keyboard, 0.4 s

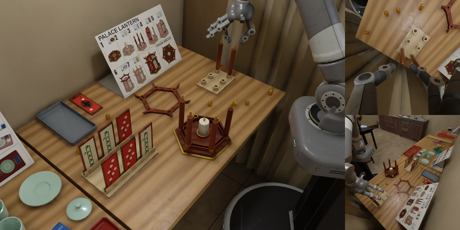R 296 742 1268, -1 100 -1, -99 -1 15, 33, tips 0 -29 176, 30 125 157, 0 27 178, -30 124 157. Base. Camera 969, 1 69 72, 100 -2 0

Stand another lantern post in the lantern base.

> a1 f15 x1
